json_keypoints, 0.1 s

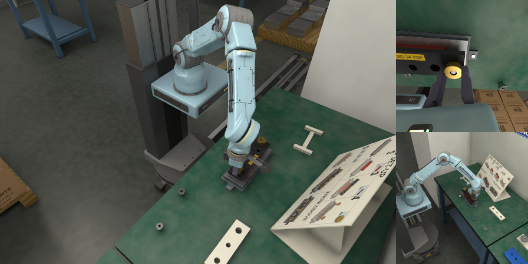R 533 -325 893, -2 1 -100, 28 -96 -1, 29. Base. Camera 787 -809 1630, -45 53 -72, 78 63 -2
{"arm": {"points": [535.4, -326.2, 1013.2, 526.2, -302.1, 893.5, 540.1, -348.9, 893.0]}, "base": [0.0, 0.0, 0.000]}

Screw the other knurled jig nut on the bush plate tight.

{"arm": {"points": [532.3, -326.8, 1014.3, 531.7, -316.3, 894.3, 529.4, -337.1, 894.3]}}
